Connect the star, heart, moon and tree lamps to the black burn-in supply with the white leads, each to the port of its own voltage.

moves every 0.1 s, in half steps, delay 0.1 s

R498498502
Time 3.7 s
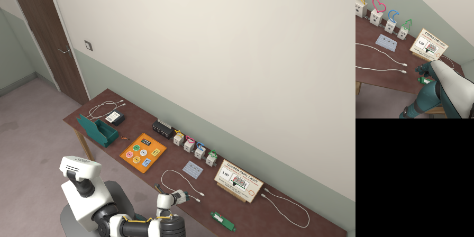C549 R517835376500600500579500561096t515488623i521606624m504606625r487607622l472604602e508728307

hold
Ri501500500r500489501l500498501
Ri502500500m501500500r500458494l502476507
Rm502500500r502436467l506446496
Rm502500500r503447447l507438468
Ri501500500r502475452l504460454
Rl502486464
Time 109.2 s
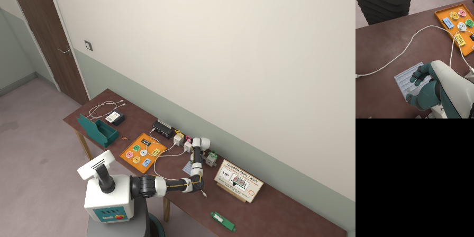C549 R559873456538590478408539499026t515526624i524568625m506567625r490540566l479539559e542817394

R508534408490454535500
R502542406498456540500
R502544404504460541500
R514532403508464535500
R527516414513470526500
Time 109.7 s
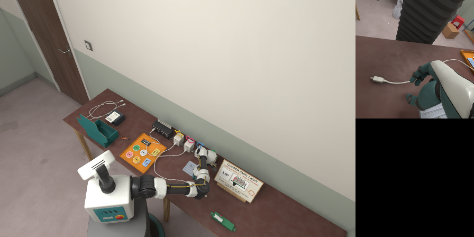C549 R561885431515598485409507459026t515526624i524568625m506567625r490540566l479539559e549809383

R527508438512478515500
R518506464507488507500
R508504483502494502500
hold
hold
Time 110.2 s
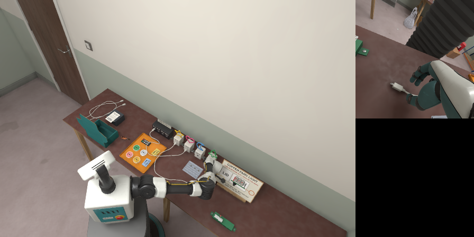C549 R567889417504600495417500444026t515526624i524568625m506567625r490540566l479539559e554796379

hold
hold
hold
R496494498
hold
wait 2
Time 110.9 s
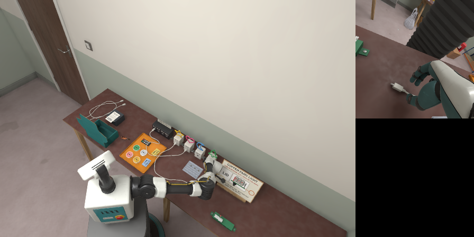C549 R567889417504600494417500444026t515526624i524568625m506567625r490540566l479539559e554796379

R503506486500496498500
R510520477500494498500
R510530479500496500500
R503534486
R499528494500498500500
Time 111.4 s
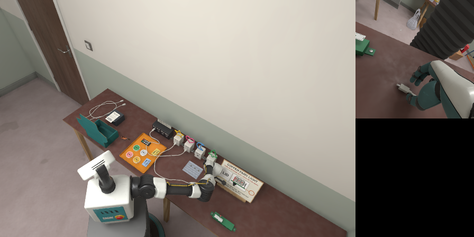C549 R569894414504600494419500441026t515526624i524568625m506567625r490540566l479539559e553801377

R498518498
hold
R496500500
hold
R498500500
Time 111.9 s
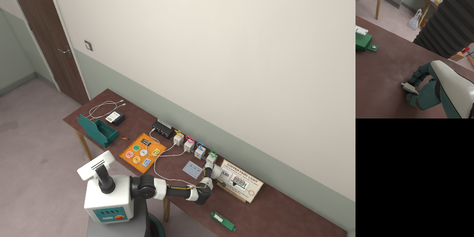C549 R570898413504600494420500441026t515526624i524568625m506567625r490540566l479539559e550809376

Rt500505500i500495500m500496501
hold
Rt500505500i500495500
Rt500505500i500495500m500495500
Rt500505500i500495500m500495500
Rt500505500i500495500m500495500
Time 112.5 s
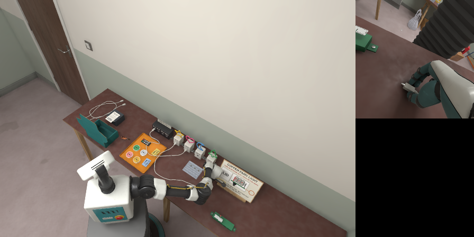C549 R570898413504600494420500440015t515532625i524561625m506562625r490540566l479539559e550809376

Rt500505500i500495500m500496501
Rt500501500i500499500m500496501
Rm500495500
Rt500504499i499497499m500499500
Rt501515496i499492498m500497498r500500499l500500499
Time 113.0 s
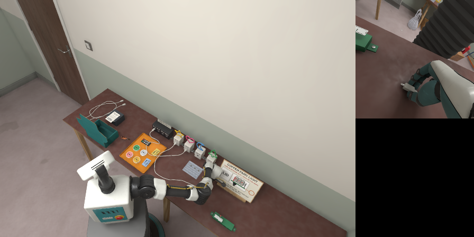C549 R569898413504600495420500440010t515533625i524559626m506557625r490540566l479539559e550809376

Rt502524491i498488496m499493496r500500497l500500497
Rt503529488i497486495m499489495l501500497
Ri497486494r500500497
Rm500489495r500500497l501501498
Rl501500498
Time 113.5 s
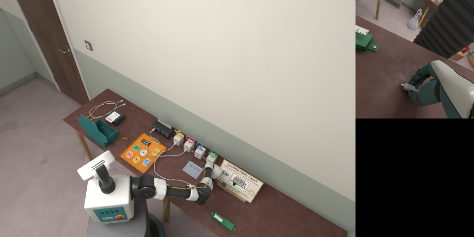C549 R570898413504600494420500441006t515536624i524557626m506557625r490540563l479539556e550809376

Rr500500497l500500498
R496498500r500500497l500500498
R493482509
R488466519r500501497l500501498
R480456522496506498500t502520492i497489496m498492496l500501498
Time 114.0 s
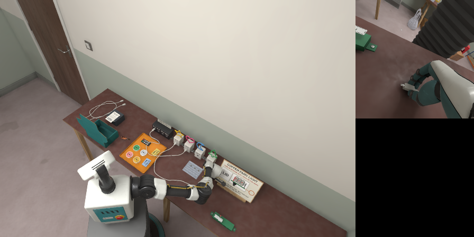C549 R569896415504600495420500441006t515536624i525557626m507557625r490540559l479540553e550808377

R470458521492514497500t502520493
R460468518483526494500r499501499l500501499
R452474515471540491500l500501499
R454474513465546486500
R458470514464548482500r500502499
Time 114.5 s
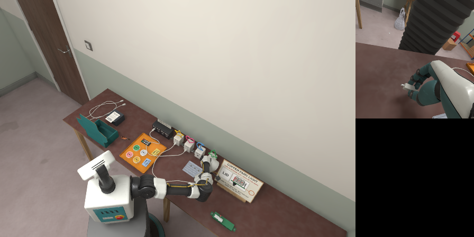C549 R560888419507597476408497462006t514536625i525557626m505557625r490541557l478542551e551804379

R464466514464548478500
R469462513464548476500
R469462513464548474500t503521492
R469462513464546474500t503522492i497488496m500491496
R468464515467546472500
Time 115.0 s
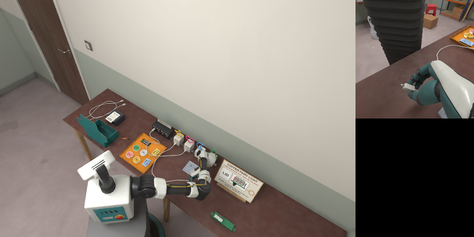C549 R551878422508581442401513505006t514536625i525557626m505557625r490543556l478542551e550807382

R466464515469546471500t503523491
R464464518469544469500i497487495
R464466520471542465500
R463468526476540459500
R463474530480538456500
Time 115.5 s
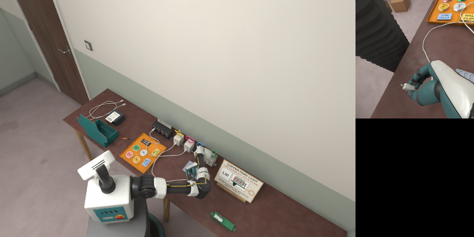C549 R542869426501560420419547534006t514536625i524557626m506557625r490543556l478542551e550806383

R462484538489538453500
R461494544499534450500t503524490m500490495
R463502550509532449500t503525490i497486495m500489495
R464504557520532448500t504527488i497485494m499488494
R466502559529532453500
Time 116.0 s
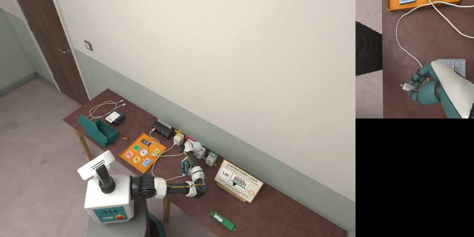C549 R532867438500559419463575555006t514536625i525557626m507557625r490543556l478542551e548811385

R466500561535530457500i496485494
R468492561538530462500
R466484561542532466500
R466474555545532471500
R469466551547532475500
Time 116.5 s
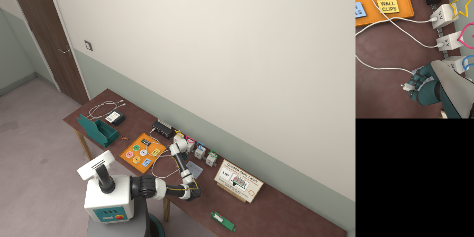C549 R523866456504583444510555583005t514537624i524557626m505557625r490543556l478542551e538827386

R475456544549534477500
R482446536549536477500
R491436525548534479500
R497430514546534479500
R506426501544536478500
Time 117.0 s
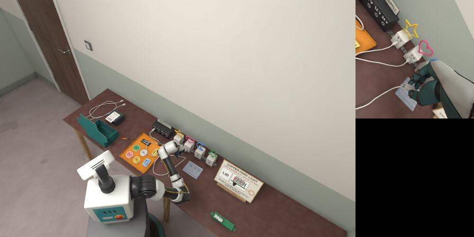C549 R519853467511598485546508588005t514537624i524557626m505557625r490543556l478542551e524841386

R511422491545538476500
R514422479543542476500
R513422469539544476500
R510424461535546477500
R502424458532548479500
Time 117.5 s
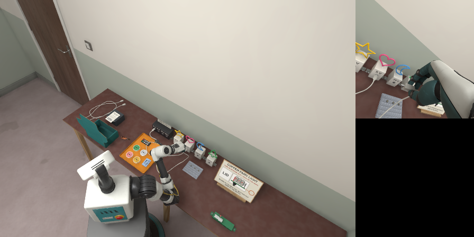C549 R523832464532593517573465558005t514537624i524557626m505557625r490543556l478542551e507850386

R490424465530546483500
R478426478526542487500
R473436493517532490500
R475452507511520493500
R485474508504510496500
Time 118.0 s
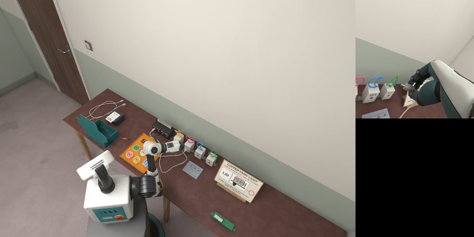C549 R520813457550583523582446518005t514537624i524557626m505557625r490543556l478542551e480854400

hold
hold
hold
hold
hold
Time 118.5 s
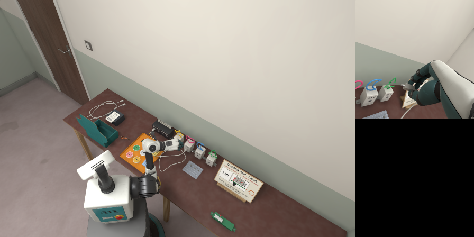C549 R519811458551583523582445515005t514537624i524557626m505557625r490543556l478542551e475852403

hold
R498498500
R498500500
hold
hold
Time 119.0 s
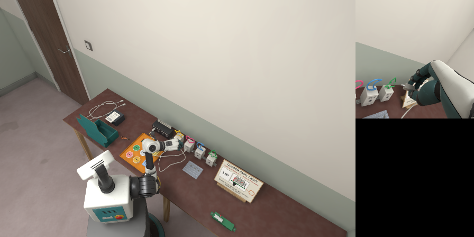C549 R519811458551583523582445515005t514537624i524557626m505557625r490543556l478542551e475852403

hold
hold
hold
hold
B505505505
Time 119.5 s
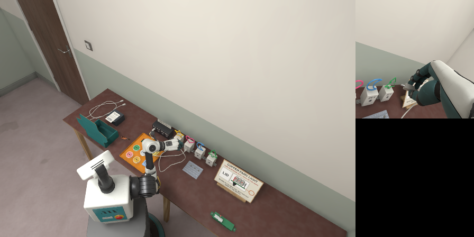C549 R519811458551583523582445515005t514537624i524557626m505557625r490543556l478542551e475852403

B515515515
B526526525
B533533533
B536537536
B534535534
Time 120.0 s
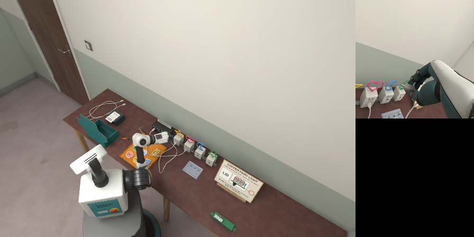C549 R497811476549583527581445522005t514537624i524557626m505557625r490543556l478542551e459852415

B527527527
B516516516
B506506507
B508505508
B518512516
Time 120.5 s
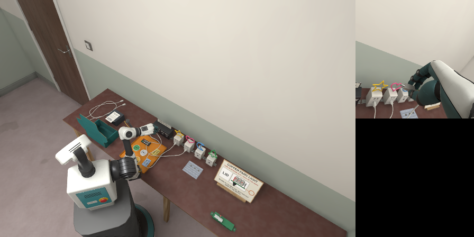C549 R477811489547583531579445528005t514537624i524557626m505557625r490543556l478542551e444853427

B529521525
B536528532
B539530534
R492496499 B536527531
B528521525
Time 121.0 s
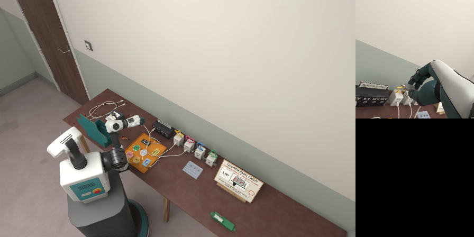C549 R446811510544583535575445537005t514537624i524557626m505557625r490543556l478542551e420852443

B518514517
B507505507
hold
hold
hold
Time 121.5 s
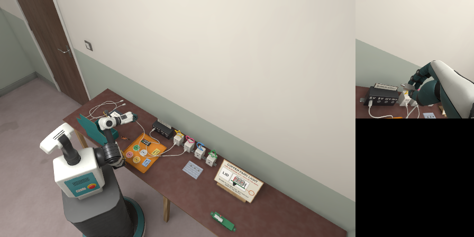C549 R437811515542583537574445539005t514537624i524557626m505557625r490543556l478542551e412853450

hold
hold
hold
hold
hold
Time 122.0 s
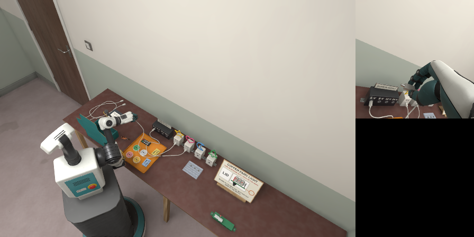C549 R436811516542583537574445539005t514537624i524557626m505557625r490543556l478542551e410852450

R506514501505502507500
R512534503511504513500
R521552506516506518500
R527568509518508524500
R529576511517510528500
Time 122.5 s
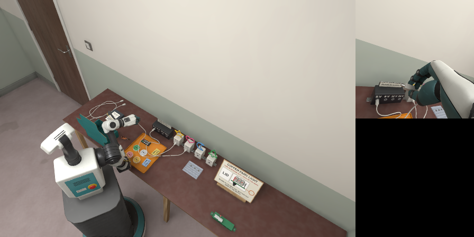C549 R439821518534583543581450532005t514537624i524557626m505557625r490543556l478542551e420855445

R529578513515510530500
R529578515513510531500
R527578515508510535500
R529580515504514537500
R531582515500518538500
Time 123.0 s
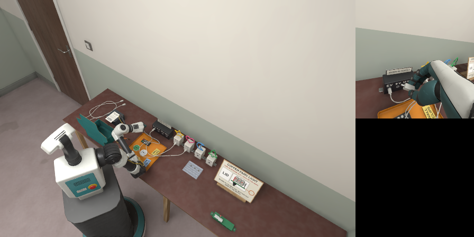C549 R447844522513586550595475519005t514537624i524557626m505557625r490543556l478542551e447852434

R533584515496522540500
R535584516490526541500
R537586516486530543500
R535582514486532543500
R533576515485534545500
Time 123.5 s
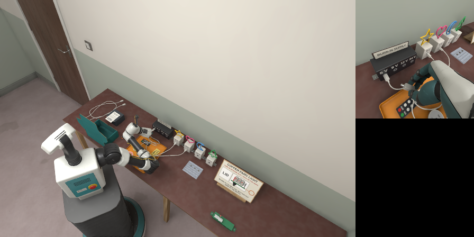C549 R457868527491590543599513495005t514537624i524557626m505557625r490543556l478542551e471838436

R532572517487534547500
R530562519491536545500
R526552519495536544500
R517538514498530534500
R510524505500522524500
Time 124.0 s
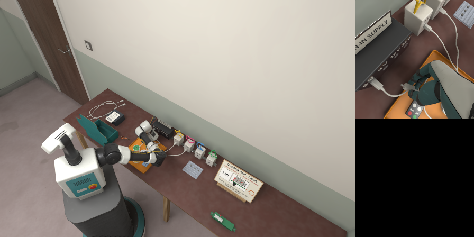C549 R465886532468584543579549462005t514537624i524557626m505557625r490543556l478542551e482824443

R504510500
R500500500500502504500
R498498500
hold
R498498498
hold
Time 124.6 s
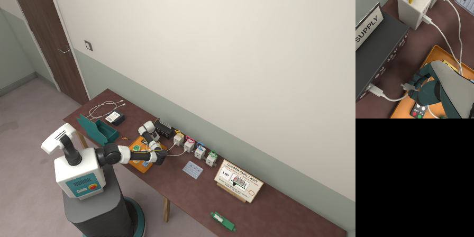C549 R466889533464582545571555457005t514537624i524557626m505557625r490543556l478542551e484821444

R502492504496502502500
R508482515489508505500
R517474528483512510500
R520468536478516514500
R520472536480516514500
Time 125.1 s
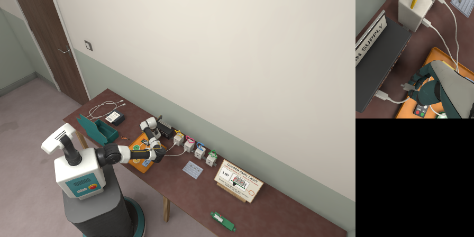C549 R469885536462584540565555447005t514537624i524557626m505557625r490543556l478542551e482821449

R519486532485512510500
R512506519489506507500
R503520508
R500526500
R500526498
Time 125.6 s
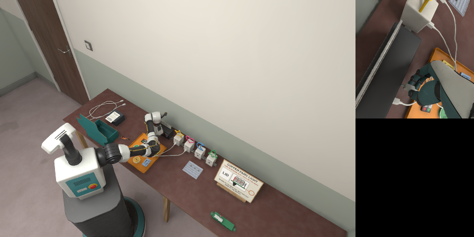C549 R472886543458585533557553437005t514537624i524557626m505557625r490543556l478542551e470826461

R500520498
hold
hold
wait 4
R500496498
hold
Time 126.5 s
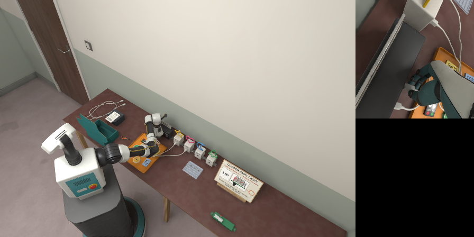C549 R473890543459585534557553437005t514537624i524557626m505557625r490543556l478542551e468828461

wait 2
R498494502
R498496504
R500496504
R502496504
R504496504
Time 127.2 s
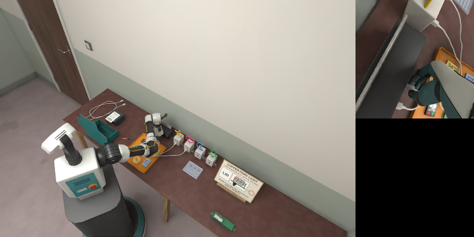C549 R473890544459585534557553437005t514537624i524557626m505557625r490543556l478542551e467828462

R504496502
R502496502
hold
hold
R504494504
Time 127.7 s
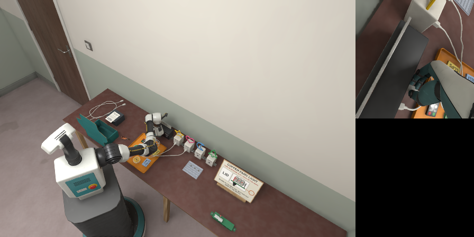C549 R473890545458585533557553437005t514537624i524557626m505557625r490543556l478542551e465828464

R505494509
R505492511
R507492513
R507492515
R508492515
